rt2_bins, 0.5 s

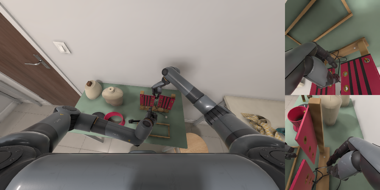R 532 -109 946, -51 -3 -86, 44 85 -29, 0, tips 17 39 123, 24 53 125, 6 44 68, -13 42 60. L 421 -63 949, 96 -22 -15, 21 30 93, 5, tips 16 -31 124, 25 -62 124, 6 -44 75, -13 -40 67. Head 0 56. Camera 123 1 1574, 56 0 -83, 0 -100 0

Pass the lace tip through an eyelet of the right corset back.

0 105 131 128 128 135 108 255 128 128 128 127 126 128 128 128 127 128 128 128 133 124 127 128 128 128 242 128 128 128 128 128 128 128 128 128 128 128 128 128 128
